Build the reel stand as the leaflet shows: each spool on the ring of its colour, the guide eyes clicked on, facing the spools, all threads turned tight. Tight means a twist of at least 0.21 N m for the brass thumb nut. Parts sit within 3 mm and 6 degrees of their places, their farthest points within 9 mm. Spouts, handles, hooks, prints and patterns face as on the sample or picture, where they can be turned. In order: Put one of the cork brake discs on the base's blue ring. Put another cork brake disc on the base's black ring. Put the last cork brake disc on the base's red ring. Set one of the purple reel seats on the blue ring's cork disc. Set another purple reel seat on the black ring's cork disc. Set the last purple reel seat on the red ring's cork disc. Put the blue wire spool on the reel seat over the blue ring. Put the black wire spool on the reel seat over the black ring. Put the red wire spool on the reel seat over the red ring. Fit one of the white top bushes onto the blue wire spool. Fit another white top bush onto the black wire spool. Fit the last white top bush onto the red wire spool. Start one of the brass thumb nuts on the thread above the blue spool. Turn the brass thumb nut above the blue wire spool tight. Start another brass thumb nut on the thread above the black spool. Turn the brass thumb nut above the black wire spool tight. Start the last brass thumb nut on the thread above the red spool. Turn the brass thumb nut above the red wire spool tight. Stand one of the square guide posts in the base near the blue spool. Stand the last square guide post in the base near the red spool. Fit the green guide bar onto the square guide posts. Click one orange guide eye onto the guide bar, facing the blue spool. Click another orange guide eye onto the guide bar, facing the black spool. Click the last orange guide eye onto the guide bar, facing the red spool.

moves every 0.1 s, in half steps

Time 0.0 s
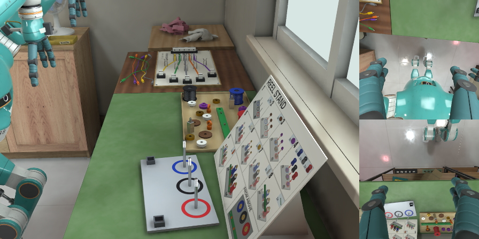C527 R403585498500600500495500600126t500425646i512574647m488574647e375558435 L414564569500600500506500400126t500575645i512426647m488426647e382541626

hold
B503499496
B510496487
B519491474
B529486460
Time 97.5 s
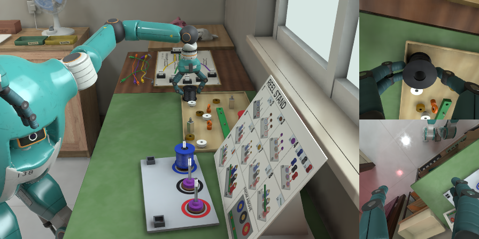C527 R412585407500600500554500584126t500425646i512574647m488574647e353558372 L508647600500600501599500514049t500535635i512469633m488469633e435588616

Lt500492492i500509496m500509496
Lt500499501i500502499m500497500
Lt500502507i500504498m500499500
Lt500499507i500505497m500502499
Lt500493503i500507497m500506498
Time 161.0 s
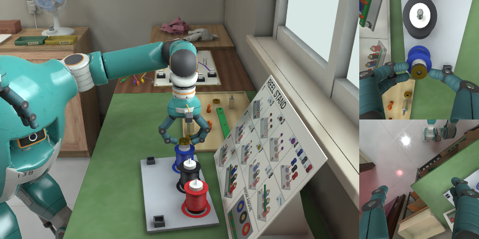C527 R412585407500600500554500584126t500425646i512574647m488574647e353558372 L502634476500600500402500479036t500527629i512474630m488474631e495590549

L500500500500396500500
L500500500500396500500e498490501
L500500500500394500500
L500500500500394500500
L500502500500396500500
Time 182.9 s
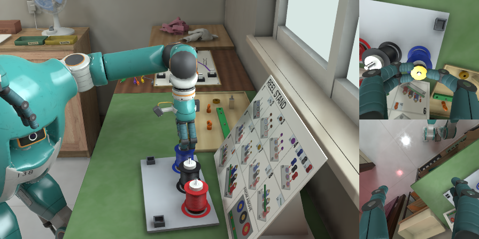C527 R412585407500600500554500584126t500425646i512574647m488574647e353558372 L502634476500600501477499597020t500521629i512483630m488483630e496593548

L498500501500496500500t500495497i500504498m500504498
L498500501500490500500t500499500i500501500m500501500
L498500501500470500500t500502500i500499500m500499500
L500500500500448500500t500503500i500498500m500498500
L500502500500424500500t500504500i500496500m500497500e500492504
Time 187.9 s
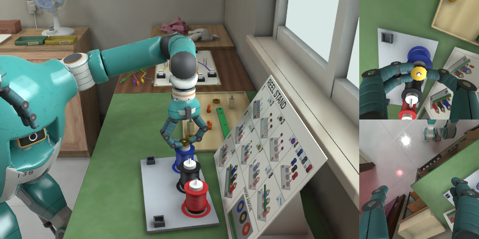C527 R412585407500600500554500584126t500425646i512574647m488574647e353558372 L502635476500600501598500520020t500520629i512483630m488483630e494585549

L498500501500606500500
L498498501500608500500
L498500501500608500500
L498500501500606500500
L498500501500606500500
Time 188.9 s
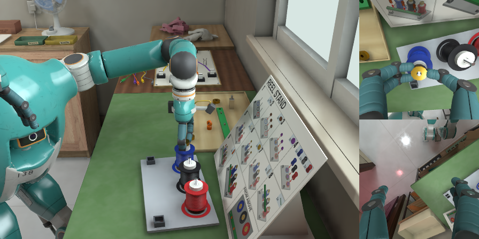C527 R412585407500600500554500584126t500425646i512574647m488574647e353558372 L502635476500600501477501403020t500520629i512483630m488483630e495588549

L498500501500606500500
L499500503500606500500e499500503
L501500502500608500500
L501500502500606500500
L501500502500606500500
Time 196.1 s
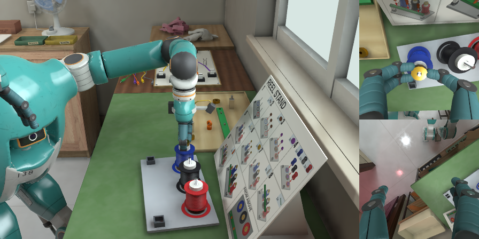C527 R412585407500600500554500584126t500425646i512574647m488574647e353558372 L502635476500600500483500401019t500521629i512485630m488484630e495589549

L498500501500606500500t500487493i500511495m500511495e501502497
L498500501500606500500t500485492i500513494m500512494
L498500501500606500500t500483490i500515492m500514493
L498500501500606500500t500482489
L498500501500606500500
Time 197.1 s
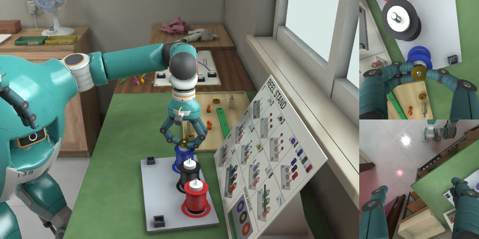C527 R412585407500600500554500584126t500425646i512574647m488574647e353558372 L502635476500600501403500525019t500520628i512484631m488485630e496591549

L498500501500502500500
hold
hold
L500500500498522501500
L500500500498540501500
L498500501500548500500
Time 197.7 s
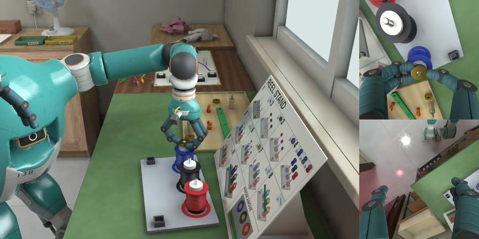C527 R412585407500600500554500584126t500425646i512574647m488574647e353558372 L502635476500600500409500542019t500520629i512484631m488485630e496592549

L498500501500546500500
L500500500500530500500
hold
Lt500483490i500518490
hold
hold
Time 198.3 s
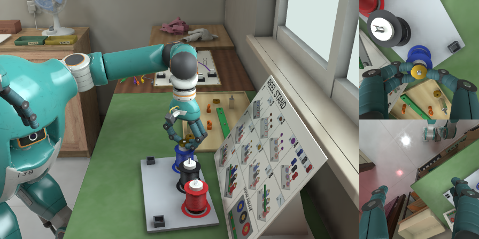C527 R412585407500600500554500584126t500425646i512574647m488574647e353558372 L502635477500600500418500557019t500520629i512482631m488486629e496592549

L496500498500520500500
L496500498500540500500
L495500496500546500500e501496497
L495500496500544500500
L495500496500530500500i500520490m500509495
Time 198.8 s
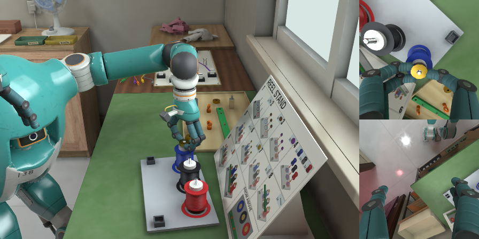C527 R412585407500600500554500584126t500425646i512574647m488574647e353558372 L502635477500600500438500578018t500520628i512482631m488488629e496592549

hold
hold
L492498495
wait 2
Lt500491496i500511496m500504498
L492496495t500500499i500501500m500501500
L492494495t500502500i500499500m500499500
L492492495t500503500i500498500m500497500
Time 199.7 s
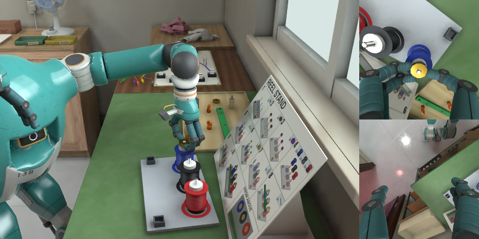C527 R412585407500600500554500584126t500425646i512574647m488574647e353558372 L502635477500600500442500581020t500521629i512479632m488488629e496592549

L491478494t500503500i500498499m500496499
L493462497t500507500i500494499m500488499
L499438506t500505500i500494498m500485498
L505420523498496497500t500503501m500486496e490456521
L516454559502476499500i500499499m500493500e483456551
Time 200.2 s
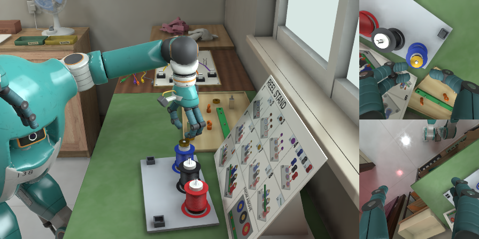C527 R412585406501600500554500584126t500425646i512574647m488574647e353558372 L502624479500600501442500581037t500528629i512472630m488474629e495587550

L527484584500456500500i500501500m500499501
L532500598498450501500m500502501
L530508604500450500500
L530510607500450500500
L530510607500452500500
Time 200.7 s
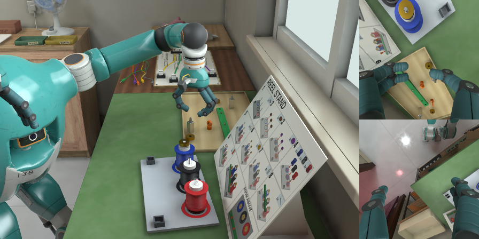C527 R412585407500600500554500584126t500425646i512574647m488574647e353558372 L510623506500600500412500548037t500528630i512473630m488473630e487584574

L531510606500454500500
L531510606501454502500
L531510606501452502500
L531510606502452499500
L531510606502454499500
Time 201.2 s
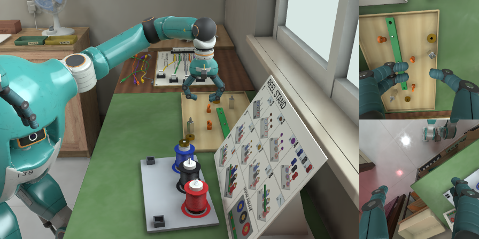C527 R412585407500600500554500584126t500425646i512574647m488574647e353558372 L518626535500600500400500505037t500528630i512473630m488473630e473581593

L531510606500454500500
L531510606500454500500
L531510606502454499500
L531510606502452499500
L530510607500452500500
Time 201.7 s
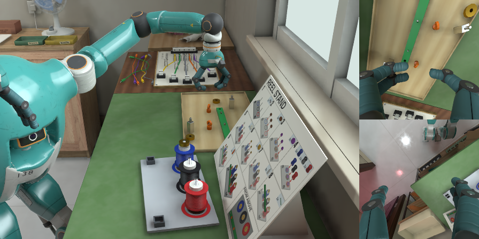C527 R412585407500600500554500584126t500425646i512574647m488574647e353558372 L527629564499600500408500461037t500528630i512473630m488473630e463578601

L530510599500444500500e486502511
L525512588502442499500
L522516576502462499500
L519522564502484499500
L513522539
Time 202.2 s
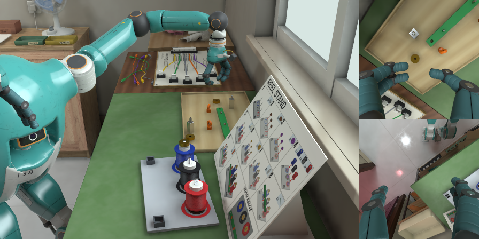C527 R412585407500600500554500584126t500425646i512574647m488574647e353558372 L533633588500600500430500429037t500528630i512473630m488473630e461578602

L505520516
L500512504
hold
hold
hold
hold
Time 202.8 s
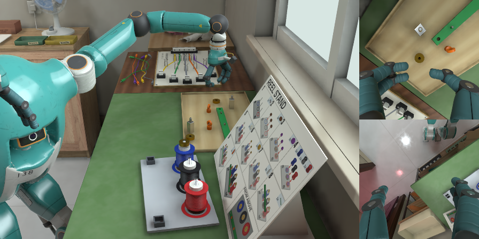C527 R412585407500600500554500584126t500425646i512574647m488574647e353558372 L534635590500600501429500429037t500528630i512473630m488473630e461578602

L502518499
L501536497
L499548498
L499552498
L499552498
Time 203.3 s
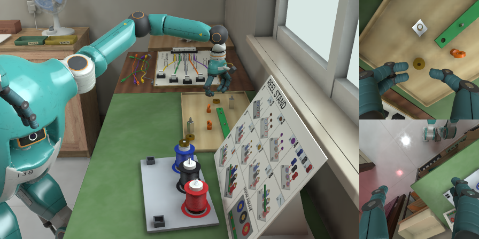C527 R412585407500600500554500584126t500425646i512574647m488574647e353558372 L534646589500600501429500429037t500528630i512473630m488473630e461579602

L500548500
L500538500
L500528500
L502514499
hold
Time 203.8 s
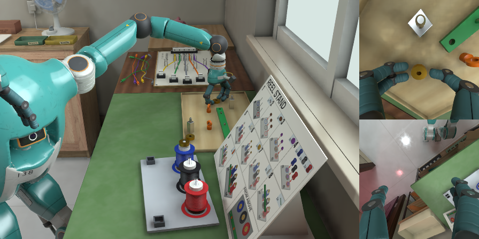C527 R412585407500600500554500584126t500425646i512574647m488574647e353558372 L534654589500600501429500429037t500528630i512473630m488473630e462580601

L500500500
hold
Lt500497500i500504500m500504500
L500502500t500489500i500512500m500512500
Lt500489500
Lt500501499i500500499m500499500
Lt500502498i500498499m500499499
Lt500498497i500500498m500502498
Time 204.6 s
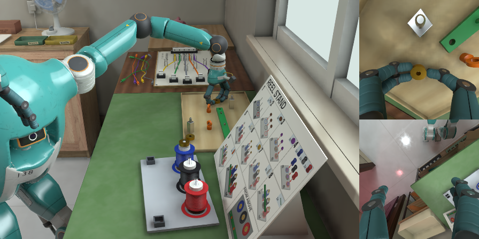C527 R412585407500600500554500584126t500425646i512574647m488574647e353558372 L534654589500600501429500429026t500523629i512479630m488479630e462580601

Lt500495498i500504499m500505498
Lt500495499i500505499m500505499
Lt500497499i500503499m500503499
Lm500503499
Lt500496499i500503500m500504499
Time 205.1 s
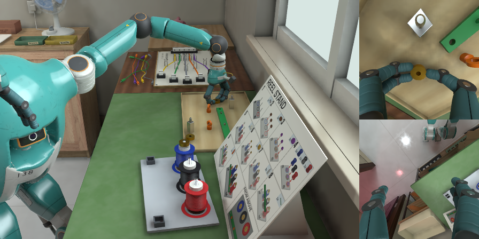C527 R412585407500600500554500584126t500425646i512574647m488574647e353558372 L534654589500600501429500429022t500520628i512481629m488481630e462580601

L500498500
L500486500i500504499
L500470500
L500446500t500495498i500505498m500505498
L499426498
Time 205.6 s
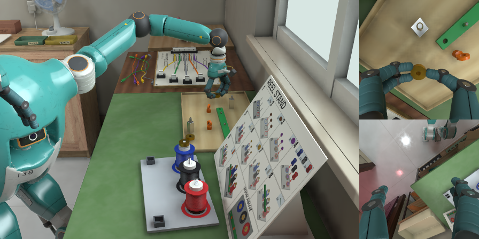C527 R412585407500600500554500584126t500425646i512574647m488574647e353558372 L534646589500600501429500429021t500520629i512482630m488481630e461579602

L495412484
L493410467t500494498i500505498m500506498e500500500
L489434450500490500500t500493497i500506498e506506498
L488462439500480500500
L488482439501470502500t500493497i500507497m500507497
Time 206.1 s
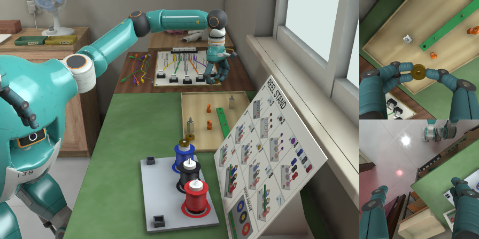C527 R412585407500600500554500584126t500425646i512574647m488574647e353558372 L532628577501600501437501422021t500520629i512482631m488482630e461578602

L486488438499464503500
L483494425498462501500t500494498i500506498m500506498
L479496411500462500500t500495498i500505497m500505498
L479496404500462500500
L478496402500460500500
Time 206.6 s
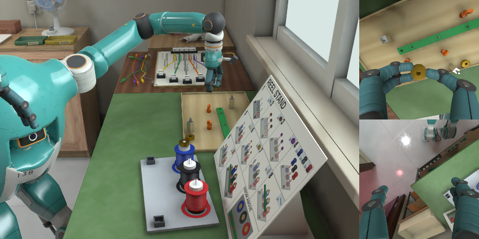C527 R412585407500600500554500584126t500425646i512574647m488574647e353558372 L527627555500600501468501405021t500520629i512482630m488482631e466579598

L478498402498460501500
L477498401498462501500
L477496401500462500500i500505498
L478496402500460500500
L480498401498460501500e543510449
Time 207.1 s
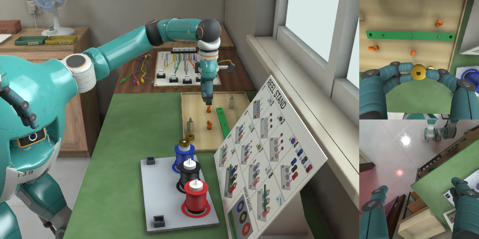C527 R412585407500600500554500584126t500425646i512574647m488574647e353558372 L521626528500600501505501400021t500520629i512482630m488482631e477583588

L480498401498462501500t500494497i500506497m500506498
L478496402500462500500i500505497m500505498
L478496402500460500500t500495498
L478496402500460500500
L478498402500460500500
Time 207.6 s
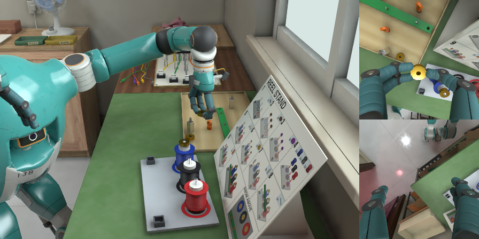C527 R412585407500600500554500584126t500425646i512574647m488574647e353558372 L515625501500600501540501408021t500520629i512482630m488482631e489586570

L478498402500462500500i500505498e527498419
L478496402500462500500
L478496402500460500500
L479498404500462500500
L480498409500462500500
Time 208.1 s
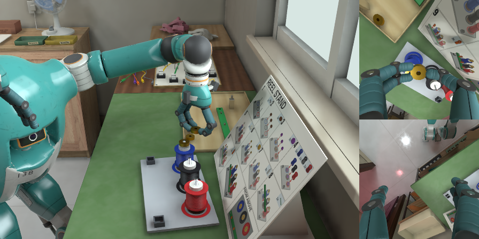C527 R412585407500600500554500584126t500425646i512574647m488574647e353558372 L509625474499600502570502429021t500520629i512482630m488482631e495586546

L481498415499462498500e497480428
L486498433499462498500e493478445
L488500448498466501500e495488451
L489512450498480501500e496500453
L489518450
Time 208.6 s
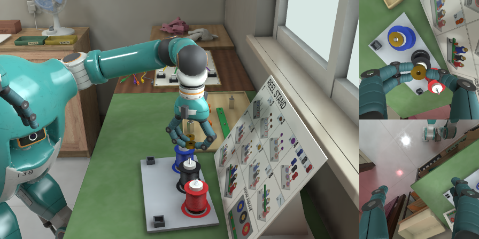C527 R412585407500600500554500584126t500425646i512574647m488574647e353558372 L506626457499600502587502451021t500520629i512482630m488482631e494583529

L492520469
L497518488
L500510500
hold
hold
L500500500
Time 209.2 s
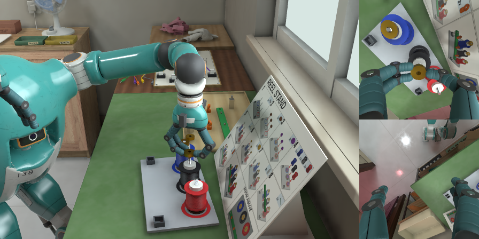C527 R412585407500600500554500584126t500425646i512574647m488574647e353558372 L505629454499600501587501450021t500520629i512482630m488482631e494584526

hold
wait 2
L500504500503500501500
L502510499504498500500
L501514497
L499512498
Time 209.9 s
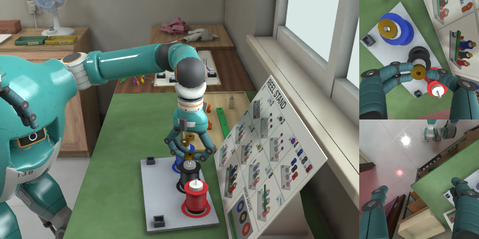C527 R412585407500600500554500584126t500425646i512574647m488574647e353558372 L505631454499600503587502451021t500520629i512482630m488482631e494585524

L500506500
hold
hold
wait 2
L500506500
L500512500
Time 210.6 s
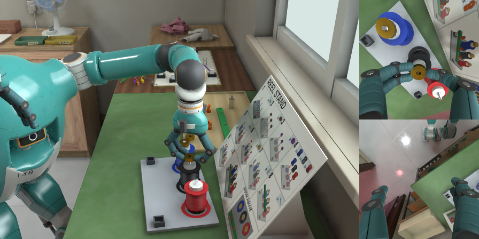C527 R412585407500600500554500584126t500425646i512574647m488574647e353558372 L505632454499600503587502451021t500520629i512482630m488482631e494586525

L498510501
L500504500
hold
Lt500494498i500506497
Lt500493497m500506498
Li500507497
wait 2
L500502500500524500500
L500502500500552500500
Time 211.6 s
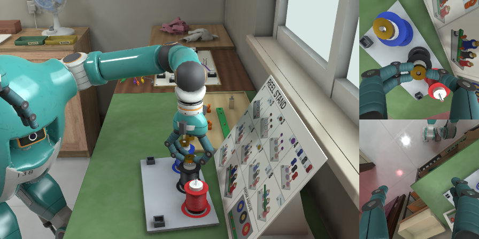C527 R412585407500600500554500584126t500425646i512574647m488574647e353558372 L505633454499600503586502449020t500520629i512483630m488482630e494586525

L500502500500578500500
L499502498500598500500
L499502498502606499500
L500502500502610499500
L498502501500610500500
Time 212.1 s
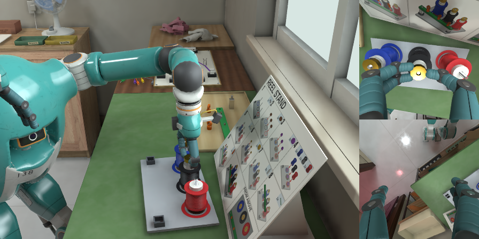C527 R412585407500600500554500584126t500425646i512574647m488574647e353558372 L505633454502600503510503401020t500520629i512483630m488482630e494588525

L498502501500610500500
L498502501500610500500e500500504
L498502501500608500500
L498502501500608500500
L500502500500610500500
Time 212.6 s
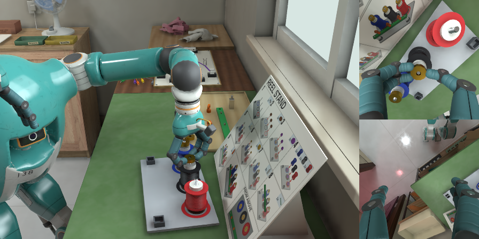C527 R412585407500600500554500584126t500425646i512574647m488574647e353558372 L505633454503600500427502432020t500520629i512483630m488482630e495589526

L501502502502610499500
L499502503502608499500
L501502502501610502500
L501502502501610502500
L501502502500610500500e500498504
